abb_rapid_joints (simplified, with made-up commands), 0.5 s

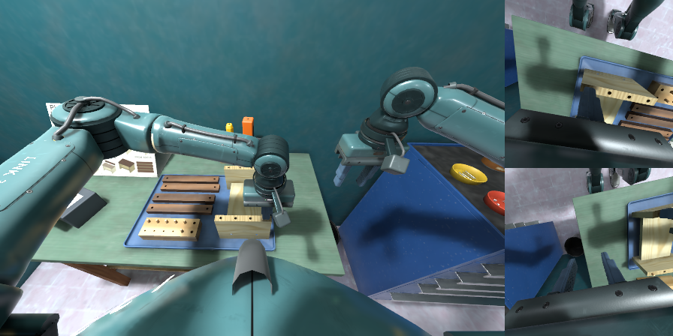R joints 78 59 -65 122 92 -105 62, 376 -236 249, 1 0 -100, -1 100 0, 46. L joints 91 10 -99 107 87 -81 96, 341 -37 151, 1 -1 -100, 3 100 -1, 0. Torso joints 409. Base. Head 0 45. Camera 109 1 560, 71 0 -71, 0 -100 0
T_ROB_R: MoveAbsJ [78.0,58.5,-65.3,122.1,92.0,-105.4,62.1], v10, fine, tool0;
T_ROB_R: g_MoveTo 45.6;
T_ROB_L: MoveAbsJ [90.6,9.6,-99.0,107.0,87.2,-80.8,96.0], v10, fine, tool0;
T_ROB_L: g_MoveTo 0.0;
Set_torso [409.4];
Set_base [0.0,0.0,0.0];
Set_head [0.0,45.1];

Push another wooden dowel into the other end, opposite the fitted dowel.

T_ROB_R: MoveAbsJ [78.2,58.5,-65.1,122.0,92.3,-105.6,62.2], v10, fine, tool0;
T_ROB_L: MoveAbsJ [90.3,9.9,-98.9,107.4,87.5,-80.8,95.8], v10, fine, tool0;
T_ROB_L: g_MoveTo 40.0;
Set_torso [407.8];
Set_base [0.0,-0.1,0.0];
